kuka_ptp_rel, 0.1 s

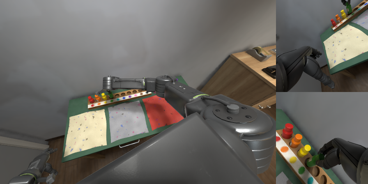R joints 53 20 -75 80 23 -66 65, 589 -46 907, -1 0 -100, 100 0 -1, 15, tips 12 23 105, 20 50 106, 5 52 105, -9 36 47, -18 35 43. L joints -47 44 13 142 21 -58 31, 300 302 937, 0 0 -100, -100 0 0, 81, tips 13 10 103, 18 -89 104, 3 -90 105, -11 -90 102, -24 -88 86. Torso joints 841. Base. Head -28 55. Camera 116 -33 1500, 51 -27 -82, -47 -88 0

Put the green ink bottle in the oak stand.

R: PTP_REL {A1 -0.30, A2 -0.42, A3 -0.11, A4 -0.82, A5 -0.36, A6 0.55, A7 0.08}
R: GRIP(0.7)
R: SET_thumb({thumb_x -0.9, thumb_y 0.2, thumb_z -0.1})
